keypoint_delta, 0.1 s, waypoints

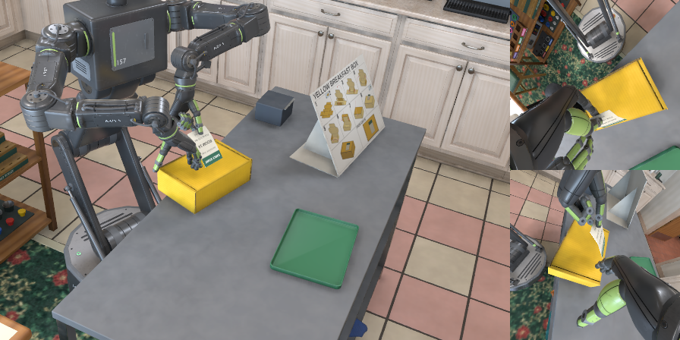R -152 961 1343, -18 98 -5, 79 17 60, 96, tips 15 -12 123, 21 106 124, 4 106 126, -12 107 121, -28 105 102. L -95 927 1479, 54 69 -48, 64 -71 -30, 0, tips 16 -41 124, 17 -51 125, 6 -45 63, -10 -43 56, -22 -42 51. Base. Camera 1946, 5 58 81, 100 -8 0

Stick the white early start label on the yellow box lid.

R499500501501500499502499498t500500500i499501500m501500500r500500501l500500500 L504510499502500502502500502t505484494i502514494m500501500r500501500l500500500 B500500500
